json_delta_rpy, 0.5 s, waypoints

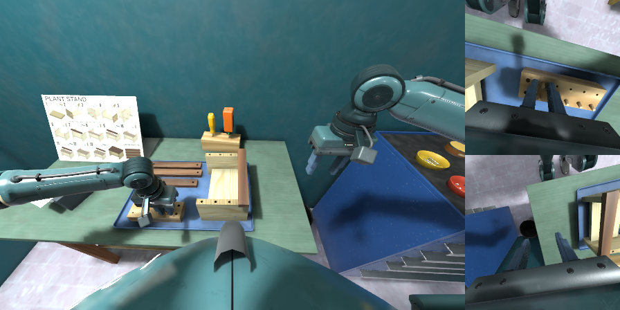R 369 -233 245, 0 1 -100, 1 100 1, 50. L 343 221 58, 1 -1 -100, 3 100 -1, 20. Base. Head 0 45. Camera 110 0 557, 71 0 -71, 0 -100 0

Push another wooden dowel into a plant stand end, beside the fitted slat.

{"right": {"position": {"x": -1.0, "y": -3.0, "z": 0.0}, "rotation": {"roll": 0.1, "pitch": 0.0, "yaw": -0.6}}, "left": {"position": {"x": 0.1, "y": 0.0, "z": -0.3}, "grip": 0.00}}
